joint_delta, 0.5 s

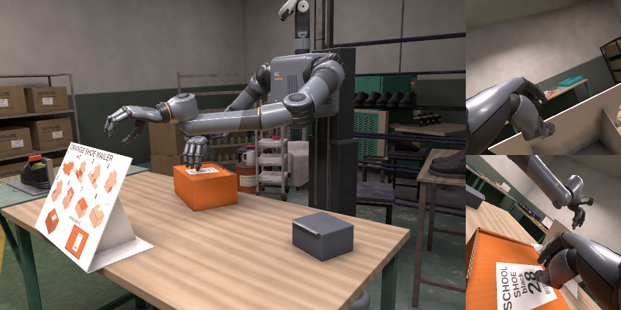R joints 21 46 -52 116 23 -26 23, 534 -2 918, 31 36 -88, 56 68 47, 14, tips 17 32 124, 25 62 125, 6 63 125, -14 62 121. L joints 54 40 -53 71 -8 -37 94, 832 165 1084, 65 -15 -74, -75 -22 -62, 42, tips 17 -18 123, 26 -76 125, 6 -76 125, -15 -76 121. Torso joints 696. Base. Camera 983 1286 1239, -41 -89 -21, -90 43 -4

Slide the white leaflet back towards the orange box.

R530492489457527521488501t499500500i500500499r500500500 L493482512461439527546501t500500500i500500500r500500500 B500500500
